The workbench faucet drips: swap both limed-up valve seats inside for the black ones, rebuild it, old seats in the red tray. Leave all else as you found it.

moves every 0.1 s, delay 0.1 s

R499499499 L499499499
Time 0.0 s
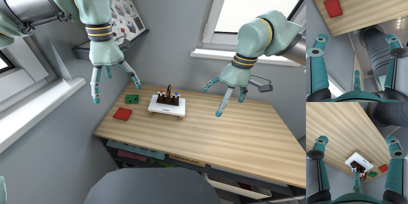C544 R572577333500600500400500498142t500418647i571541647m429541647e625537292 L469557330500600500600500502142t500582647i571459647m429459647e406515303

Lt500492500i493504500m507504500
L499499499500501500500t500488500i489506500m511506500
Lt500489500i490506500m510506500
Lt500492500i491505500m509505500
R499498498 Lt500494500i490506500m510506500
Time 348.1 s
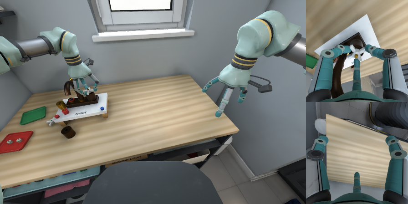C544 R572577333500600500400500498142t500418647i571541647m429541647e625537292 L416591368500600500597500524037t500530647i521487645m479487645e394529301

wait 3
L500499498500501500500t500494498i499503500m501504500
Lt500499500i500501500m500501500
L500499499500502500500t500501500i501500500m499500500
L500500499t500502500i502499500m498499500
L500500499500502500500t500503500i504498500m496498500
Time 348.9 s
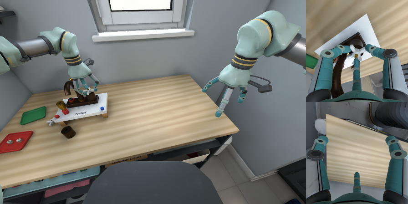C544 R572577333500600500400500498142t500418647i571541647m429541647e625537292 L416591368500600500597500523040t500532647i522486646m478486646e394529301

L500498499t500505500i507497500m493497500
L500489498i507497501m493497501
L500478498t500502500m494497501
L500466498i503498501
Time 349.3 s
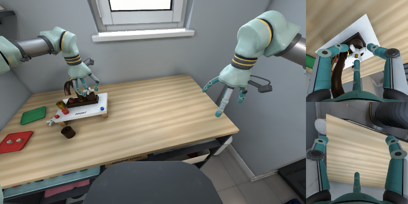C544 R572577333500600500400500498142t500418647i571541647m429541647e625537292 L416590368500600500598500522052t500537647i528483646m472483646e394528301

L502460497t500494499i497502500m503502500
L511466488500497501500t500487499i490506500m510506500
L523478477500494502500t500487500i490506500m510506500
L536498466500491502500t500499500i498501500m502501500
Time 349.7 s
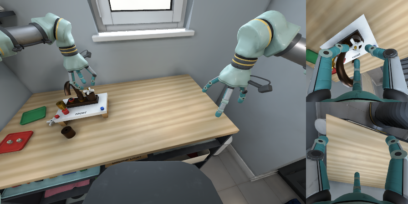C544 R572577333500600500400500498142t500418647i571541647m429541647e625537292 L418579366500600500597500524036t500526647i523487647m477487647e395522299

L543514459500489502500t500495499i494504498m506504498
L543529459500489502500t500499500i499501500m501501500
L538539464499490502500t500494498i495503498m505503498
L525544475t500494498i493504497m507504497
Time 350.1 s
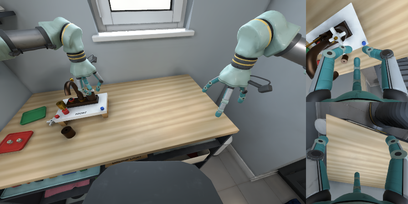C544 R572577333500600500400500498142t500418647i571541647m429541647e625537292 L431586355497600500594503534029t500523646i519489646m481489646e392523297

L515544486t500499500i499500500m500500501
L506539493t500499500i498501500m502501500
L502531496t500501501i503498502m498499502
L500520497t500499500i499501500m502501499
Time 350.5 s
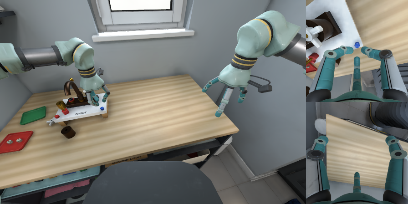C544 R572577333500600500400500498142t500418647i571541647m429541647e625537292 L434598352496600499593504537023t500520645i516491645m483490645e391530299

Lt500501501i502499501m498499501
Lt500499500i498501499m502501499
Lt500501501i501499501m498499501
Li501499501
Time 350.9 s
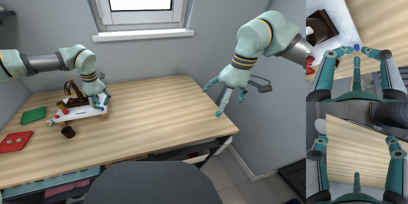C544 R572577333500600500400500498142t500418647i571541647m429541647e625537292 L434601351497600499593504537026t500521647i518490646m482490646e391532299

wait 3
L499506499
L498512500
L498518500
L498518500t500496500i497502500m503502500
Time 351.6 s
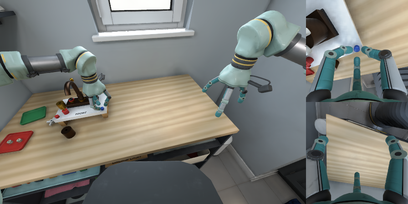C544 R572577333500600500400500498142t500418647i571541647m429541647e625537292 L434604352497600499593504537026t500521647i518490646m482490646e390532299

L499513499t500495500i496502500m504502500
L500507498501501500500t500495500i496503500
Lt500495500i496503500m504502500
L500501498500502500500t500496500i496502500m504502500
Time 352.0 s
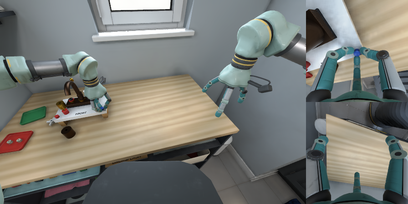C544 R572577333500600500400500498142t500418647i571541647m429541647e625537292 L434607352497600500593503536017t500516647i514492647m485491646e390535299

Lt500499499i499501499m501501499
L499501498499502500500t500495497i493504496m507504496
Lt500490495i487508492m512507493
L499498499500502500500t500487494i484509490m515509491
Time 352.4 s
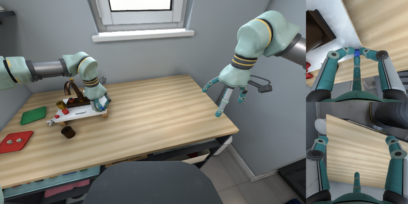C544 R572577333500600500400500498142t500418647i571541647m429541647e625537292 L434608352497600499594503535013t500514646i512493646m487492646e390535300

L498489499
L496477501i485508491
L490459507500500500500i486508492
L483447514500499500500m515508491
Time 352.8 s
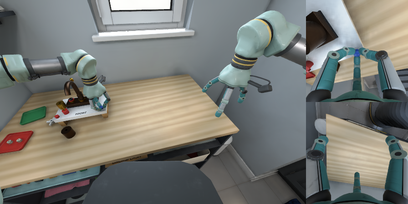C544 R572577333500600500400500498142t500418647i571541647m429541647e625537292 L433603352497600499594503534012t500514646i512493646m487492646e390533299

L474441522
L467442528500498500500
L461447533500498500500
L459455535500498500500
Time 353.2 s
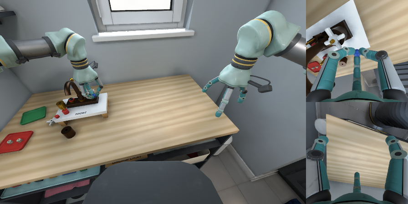C544 R572577333500600500400500498142t500418647i571541647m429541647e625537292 L425588359497600499594503535012t500514646i512493646m487492646e392526298

L466474528
L476493519
L487504509501499501500
hold
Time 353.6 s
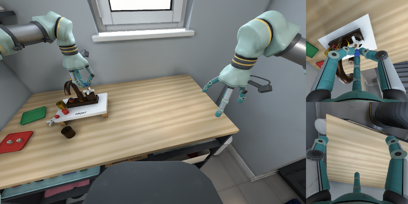C544 R572577333500600500400500498142t500418647i571541647m429541647e625537292 L416580367497600499593503536012t500514646i512493646m487492646e397522300

hold
hold
L500499499
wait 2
L501502499
L502506499
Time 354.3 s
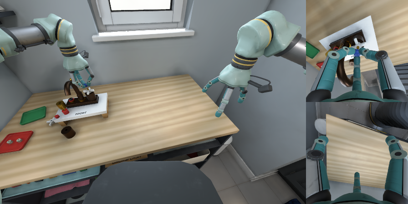C544 R572577333500600500400500498142t500418647i571541647m429541647e625537292 L415582368497600499593503537012t500514646i512493646m487492646e397523300

L502509499
L501510499
L500510498
L500509498
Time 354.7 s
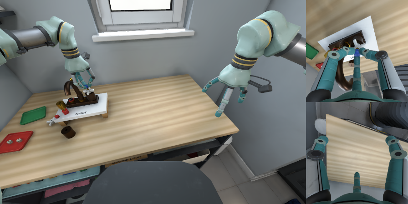C544 R572577333500600500400500498142t500418647i571541647m429541647e625537292 L415584368496600499593503537012t500514646i512493646m487492646e396524301

L500506498
hold
hold
hold
